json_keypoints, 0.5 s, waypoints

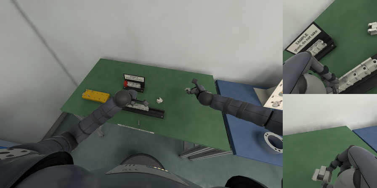R 618 -284 64, 43 35 -83, 69 -72 5, 10, tips 15 30 124, 16 66 126, 6 44 66, -10 41 59, -21 41 53. L 466 101 79, 0 5 -100, -99 12 1, 1, tips 16 -35 124, 24 -50 126, 6 -52 125, -10 -41 61, -22 -40 55. Base. Head 7 54. Camera 123 8 651, 59 7 -81, 12 -99 0
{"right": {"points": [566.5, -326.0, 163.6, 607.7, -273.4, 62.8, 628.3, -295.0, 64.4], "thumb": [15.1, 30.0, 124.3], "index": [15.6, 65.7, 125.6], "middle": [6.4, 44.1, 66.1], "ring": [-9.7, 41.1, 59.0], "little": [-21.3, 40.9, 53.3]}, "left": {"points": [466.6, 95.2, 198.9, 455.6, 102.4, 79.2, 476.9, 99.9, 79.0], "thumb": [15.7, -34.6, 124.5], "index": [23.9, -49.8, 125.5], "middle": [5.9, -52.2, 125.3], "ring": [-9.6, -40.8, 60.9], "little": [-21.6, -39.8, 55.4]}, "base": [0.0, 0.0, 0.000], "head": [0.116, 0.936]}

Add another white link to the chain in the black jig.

{"right": {"points": [538.6, -256.6, 192.6, 568.6, -231.4, 78.7, 586.9, -237.5, 83.9], "thumb": [15.5, 35.1, 123.0], "index": [16.2, 60.5, 124.4], "middle": [6.3, 44.1, 66.0], "ring": [-9.9, 41.3, 59.0], "little": [-20.9, 40.9, 53.2]}, "left": {"points": [466.4, 95.3, 198.6, 442.7, 103.9, 79.0, 489.4, 98.5, 78.5], "thumb": [15.6, -26.8, 124.5], "index": [24.2, -68.1, 126.5], "middle": [6.0, -67.9, 125.1], "ring": [-9.6, -40.8, 62.9], "little": [-21.6, -39.8, 57.4]}}
